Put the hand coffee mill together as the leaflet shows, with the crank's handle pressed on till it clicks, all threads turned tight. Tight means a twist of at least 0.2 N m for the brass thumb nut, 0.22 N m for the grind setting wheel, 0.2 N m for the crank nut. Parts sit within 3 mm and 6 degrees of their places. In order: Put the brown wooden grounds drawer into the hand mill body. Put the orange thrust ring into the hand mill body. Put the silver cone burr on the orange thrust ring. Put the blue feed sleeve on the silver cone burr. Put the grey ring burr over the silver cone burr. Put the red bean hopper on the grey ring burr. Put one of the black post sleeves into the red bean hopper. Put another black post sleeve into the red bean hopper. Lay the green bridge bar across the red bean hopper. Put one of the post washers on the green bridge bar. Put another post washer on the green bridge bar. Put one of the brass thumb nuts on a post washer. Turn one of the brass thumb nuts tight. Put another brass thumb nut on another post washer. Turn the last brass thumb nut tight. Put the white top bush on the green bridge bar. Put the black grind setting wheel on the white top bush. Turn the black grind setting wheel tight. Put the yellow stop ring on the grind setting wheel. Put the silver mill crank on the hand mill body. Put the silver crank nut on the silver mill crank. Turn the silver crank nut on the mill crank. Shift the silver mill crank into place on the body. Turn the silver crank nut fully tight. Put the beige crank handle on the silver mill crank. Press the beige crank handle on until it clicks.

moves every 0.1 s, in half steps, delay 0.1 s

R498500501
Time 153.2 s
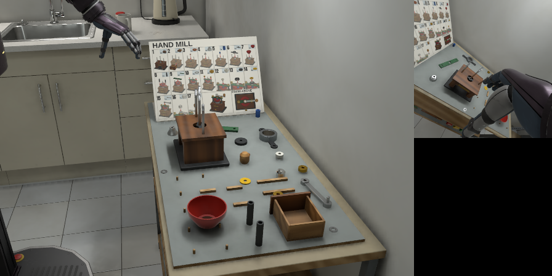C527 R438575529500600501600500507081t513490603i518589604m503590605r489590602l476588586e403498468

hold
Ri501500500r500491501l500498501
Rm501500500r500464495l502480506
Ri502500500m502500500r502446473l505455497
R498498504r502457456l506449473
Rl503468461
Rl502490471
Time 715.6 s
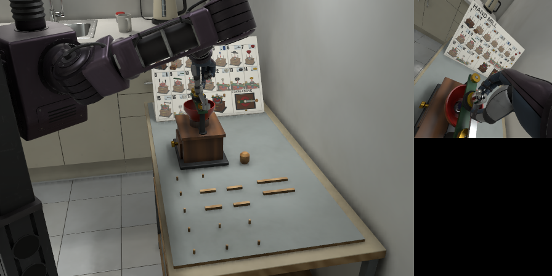C527 R493601533500600499509501600034t513516605i520564605m505563606r492533554l482532548e508535450

R498500501502410499500i500497500r500501501l500500501e524588493
R497500500500406500500t500505500i500495500m500494500r500501501e521592512
R496500498501396502500i500499500
R494498499501398502500t500505500m500499500
R493498497501428502500t500505500
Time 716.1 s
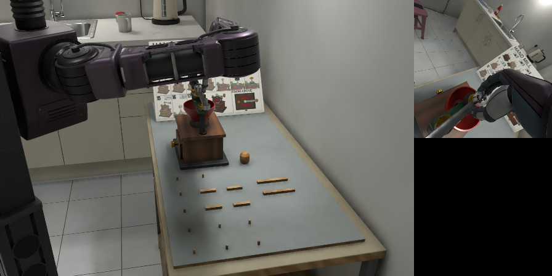C527 R493601534500600500437500578028t513520605i520561606m505560606r492534555l482532550e512552451

R493498497500478500500t500505500
R498500497499546498500t500504500
R499500498498592497500t500505500e496458449
R499500498500608497500t500505500m500499499
R498498501502604499500t500505500m500498499e488436469
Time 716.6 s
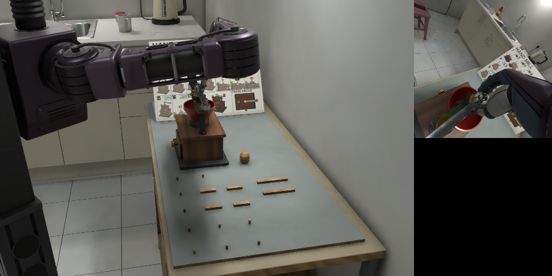C527 R493601533500600499450501587023t513527605i520562606m505563606r492534555l482532550e512553451

R498500501502598499500t500501500i500498500
R498498501500596500500t501507498i499494499m500495499e497484502
R498498501500600500500t502513495i499491498m500492498r500500498l500501498
R501498502502610499500t502516493i498489497m500491497l501500498
R500498500502618499500t503514495i498490498m500493498r500500498l501500498e487464572
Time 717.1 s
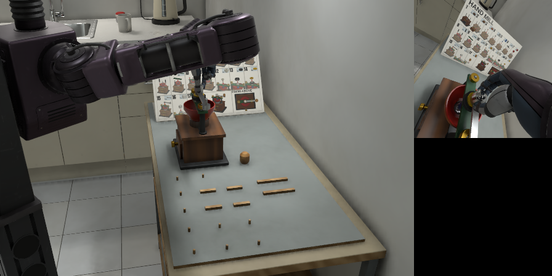C527 R493601533499600499539501592018t511530604i521562605m505558605r492534554l482533548e510544451

R498498501502624499500t504512496m500498500r500500498l501500498e466428602
R497496502500628497500m500502501r500500498l500500498e441396622
R498496504499624496500t506511496i499492498m500499499r500500498l500500498e417388626
R498496504499614498500t507513496m500497499r500500498l500500498e405402615
R499494506500576497500t506513495i500495499r499500498
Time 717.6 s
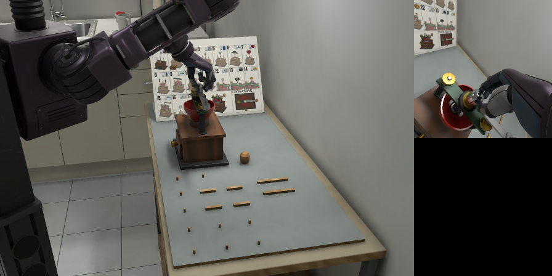C527 R493601532500600500596500526011t508532603i519556604m505555604r492534551l483533546e501528471

R500494507502536499500t506513495i500496499m500497499r499500498l500501498e465472534
Rt507512496i500495499r500501498
hold
Rm500499500r500501499l500501499
R495500506498502501500t506501500i500499500m500500501l500501500
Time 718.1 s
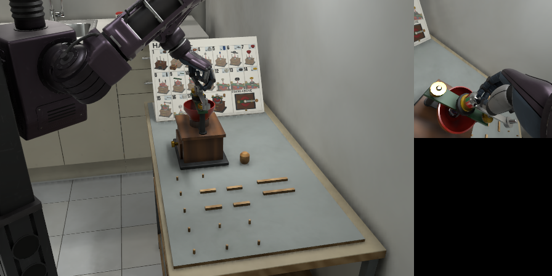C527 R493601532501600500600499502000t508542600i519553604m505552603r492535548l482534543e492520481

R497498507498504501500t505491503i500503501m500504501r500500502l500500501e491494504
R497498507500482503500t505479505i500507502m500508502r500499505l500499504e487482492
R497500507500440503500t505475505i500508502m500508502l500499506
R492502506500404503500t506474504m500506501l500499505e544510423
R489502505500390503500t509474503i500503500r500500502e576556399
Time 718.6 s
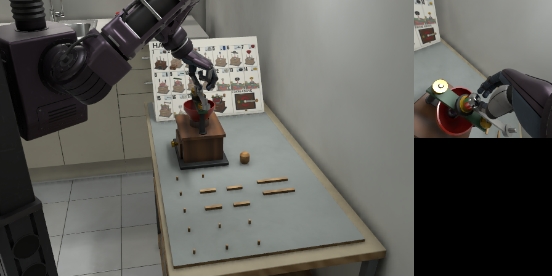C527 R494601533500600499597500524020t507528603i519560606m505560605r492534553l482533548e491518478

R495500503501412502500t506487500r500500502e571568406
R502500499501452502500t501500500
Rt498505500r500500502
R494498502500498500500t498506500
hold
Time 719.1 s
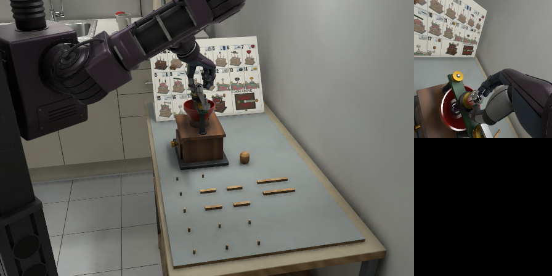C527 R493601533500600500575500567035t513514604i519562606m505562605r492534555l482533550e503527463

Rt499505500i500494500m500495500
hold
Rt500504500i500494500m500495500
Rt500504500i500499499m500495500
Rt500504500m500495500
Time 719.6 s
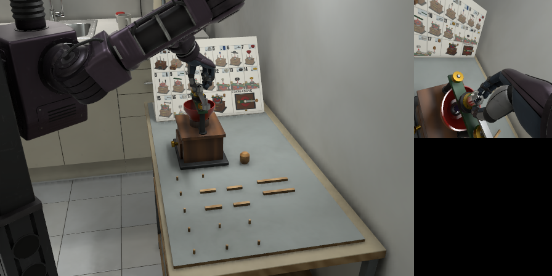C527 R493601533500600500575500566024t513521604i520559606m505556605r492534556l482533550e503527463

Rt500504500m500495500
Rt500504500m500495500
Rt500504500i500499500m500495500
Rt500502499i500498500m500499499
Rt501509497i499494499m500496498r500500498l500500499
Rt502516494i499491498m500493496l501500498
Rt502517494i499490497m500492496r500500497
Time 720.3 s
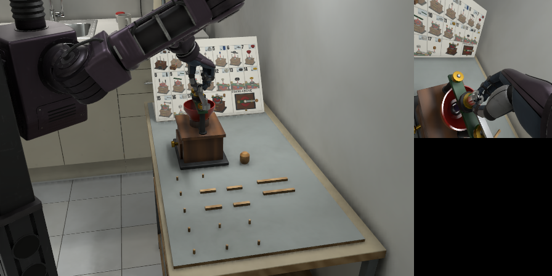C527 R493601533500600500575500566017t513525604i520559605m505551605r492534555l482533550e503527463

R497498502500502500500t502518494i499490497l501501498
R497498502500516500500t502520493i499488497r500500498l500500498
R497498502500532500500t503522491i498487496m499495497r500500498l500500498
R497498502502542499500t504522491i498486496m499494498r500500498l500500498
R496498505502544499500t507520491i498484495m500494498r500500498
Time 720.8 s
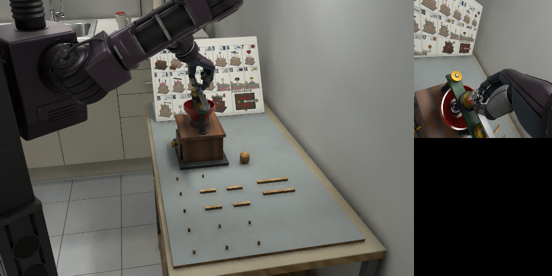C527 R493601533500600500581501559009t510530603i520558605m505545602r492534552l482533546e502527465

R496498505500544500500t508519492i498484495m500497500r500500498l500501498e475478544
R498498504499544498500t507520492i498487497m500495498r500500498e462460546
R498498504499544498500i498487497r500501498e454458549
R495498506499544498500t507520491i499488496m500494497l500501499e454464546
R497496507500546500500t508520491i499487496m499493497e458470544
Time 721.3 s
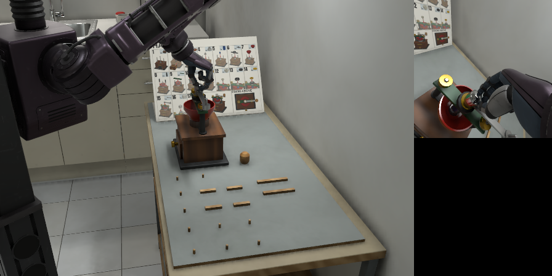C527 R493601532500600500597500523001t507534602i520554605m505542602r492534548l482534544e493520477

R497498507500542500500r499501499e460476540
R497496507502528499500
R493498505m500490495
Rr500501499
hold
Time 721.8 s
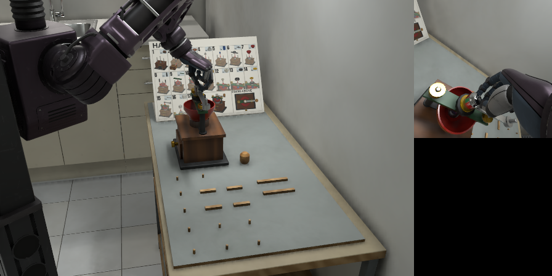C527 R493601533500600500600500500000t508538601i520550604m502544604r491535548l482535543e488517482

hold
R497500502
hold
R496498505500500500500
hold
Rt507516493
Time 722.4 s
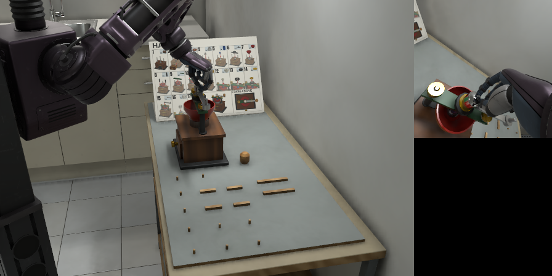C527 R493601532500600500600500499000t508539601i520550604m501543603r492536547l482535543e488517482

hold
Rt506512494i498493497m503492496r500500501
R495498511500496500500t505499500i499500500m503501499r500500503l501499503
R494498512500472500500t505483503i500509501m502513501r500498507l501497504
R495498513500434500500t505478503i501512501m501518501r500499505l500499504
R494500512501398502500t507476504i501511501e560528414
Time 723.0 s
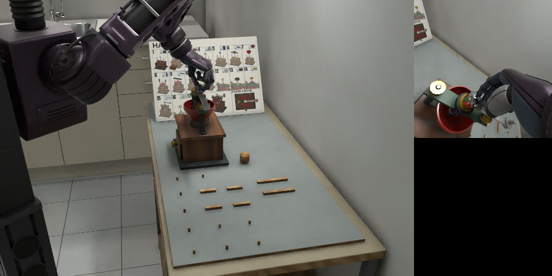C527 R493601532500600500600500509005t507535601i519555605m504551604r492534552l482533546e489517481

R493500507501380502500t509480502i500505500r500500502l500500501e589570382
R497502500501374502500t504491500i500501500m501502500l500500501e592600370
R502500496500374500500t499501500l500500501
R500500497500380500500t498505500r500500501l500500501
R496498501502396499500l500500501
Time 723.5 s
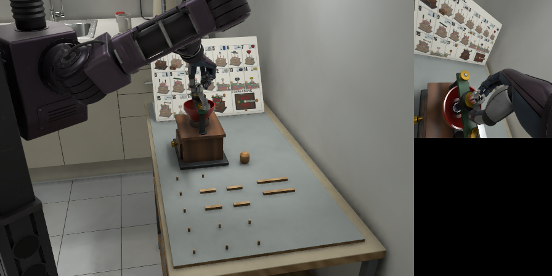C527 R493601533500600499548501588036t514513604i520562605m505562605r492534554l482533548e505530457

R493498505503408500500
R497498502501414502500e516540474
R498498501501416502500i500497500l501500501e525574483
R497500500501412502500m500499500e528598495
R497500500500404500500t499504500i500499500
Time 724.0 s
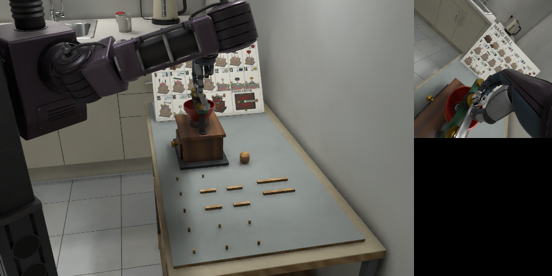C527 R493601534500600499476501597033t513517604i520562605m506562605r492534555l482533550e509539449

R496500498500392500500
R493498500503410500500t500504500m500499500
R493498500503446500500t500504500
R496498498502508499500t500504500
R499500498499568498500
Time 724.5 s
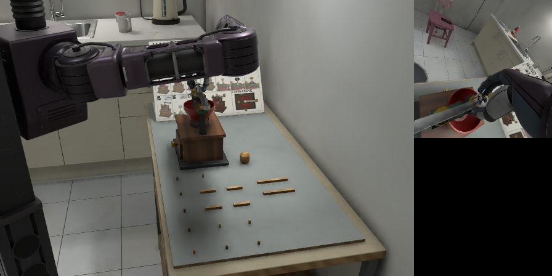C527 R493601534500600500423500564027t513522604i520561605m505562606r492534555l482533550e512553455

R499500498499602498500t500503500e492446450
R499498498500604500500t500503500
R498498501502598499500t500503500
R498498501502592499500t500503500e484442499
R500498500500592500500t500503500
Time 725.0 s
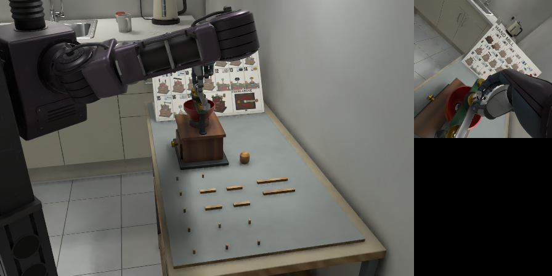C527 R493601533500600499496501600023t513527604i520563606m506562606r492534555l482533550e509540448

R499498498500594500500t500504500
R498498501502606499500t500503499i499496499m500497499
R498498501500618497500t501508497i499493499m500494498r500500498l500500498e485476576
R497498502502626499500t502513495i499489498m500492498e469454602
R497498502500626497500t503514494i499491498r500500498e440424620
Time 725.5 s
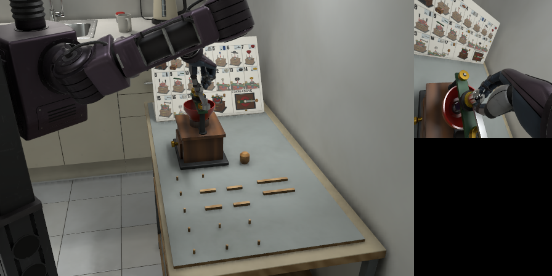C527 R493601533499600499567501574018t511529604i520561605m505558604r492534554l482533549e507535456

R498498504500624497500t505514495i499492498m500496499r500500498l500500498e411406625
R498496504499612498500t507514495r500500498e400412611
R499494506502574499500t506512496i499494499r500500498l501500498
Rm500499500r500500498l501501498
Rt507510497m500498500r500500498
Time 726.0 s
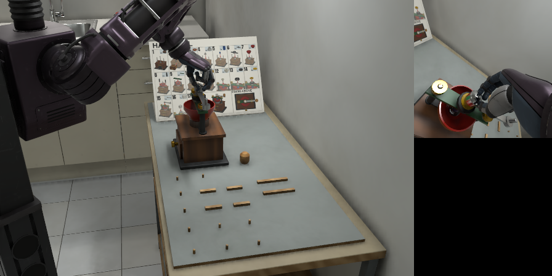C527 R493601532500600500600500501005t506536601i519555604m505552603r492534551l483534546e490518481

Ri500496499r500500498l500500498
R498500504500500500500t506506499i500496500m500498500r500500498l500500498
hold
Rt506505499i500496499m499497499r500501498l500501499
Rt505506498i499495498m499496499
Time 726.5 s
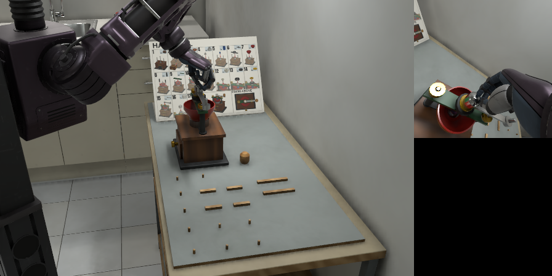C527 R493600532501600501600499501000t509542600i519552605m506551603r492534548l482534544e490518481

hold
Rt505503499i499497499m500497499r499501500
R495500506500504503500t505493502i500502500m500503500r500499501l500500502e493496507
R496500508500488503500t504480504i501508501m501509501r500499505l500499503e495492496
R496500508500446503500t504475504i501510501m501510501l500499504e510492466
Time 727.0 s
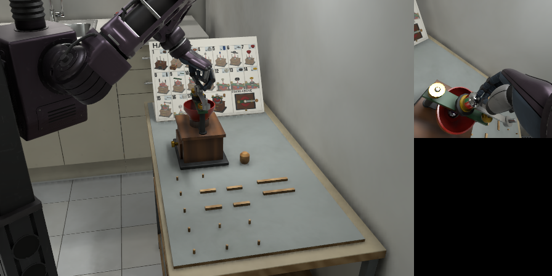C527 R494600532501600500600499499000t508541600i519552604m505552604r492534548l482535544e489518481

R491500508500408503500t505473504i501508501m500508501e545514428
R487502506500392503500t507471504r500500502e577554400
R489504505498408501500t510475503r500500502l500500501e579574406
R498500501500446500500t503494500l500500501e550552436
Rt499505500r500500502l500500501
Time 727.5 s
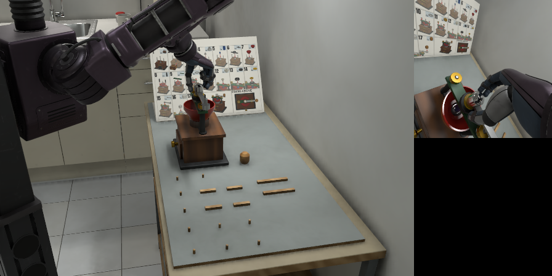C527 R493601534500600500578500562040t515509605i520562605m505562605r492534553l482534548e500524466

Rt497508500l500500501
Rt498506500l501499502
Rt499505500i500496500m500496500r500500501
Rt500505500
Ri500496500m500496500
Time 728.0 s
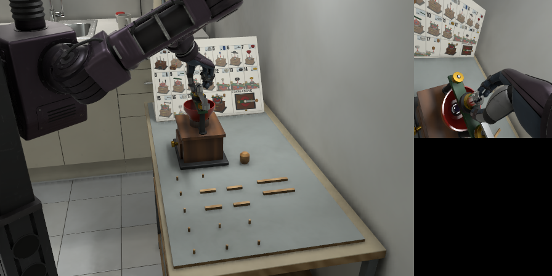C527 R493600534500600500576500565030t513517604i520560605m505560605r492534555l482533550e502527463

Rt500504500i500501500m500496500
R497500500t500504500m500496500
Rt500504500m500496500
Rt500504500m500496500
Rt500504500m500496500
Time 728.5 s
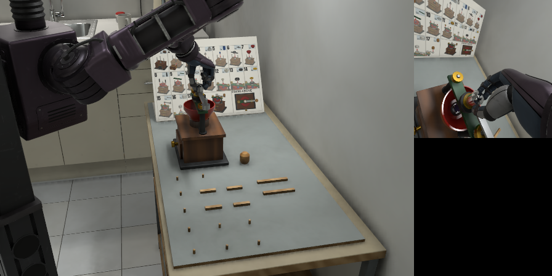C527 R493601533500600500576500565021t513523604i520560605m505554605r492534556l482533550e502527463

Rt500502500m500496500
Rt500499500m500496500
Rt500507498i499497500m500498499r500500499l500500499
Rt501513496i499494499m500496498r500500497l500500498
hold
R497498502500514500500t501514496i499494499m500495498l501500498
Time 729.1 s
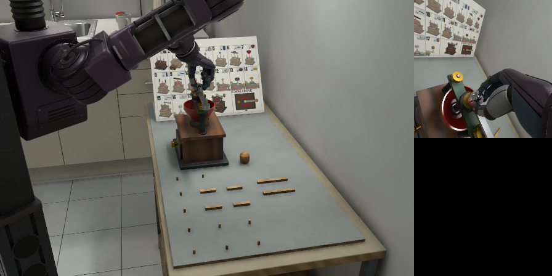C527 R493601533500600500576500565016t513526604i520559605m505549605r492534554l482533549e502527463

R497498502500530500500t502516495i499492498m500495497r500500498l501500498
R498498504500542500500t502518493i499490497m500495497r500500498
R500498503500544500500t503520492i499489497m500495497r500500498l500500498
R500498503499544498500t505522491i499489497m500494497r500500498l500500498e474476543
R500498503499544498500t506523490i499489497r500500498e460460547
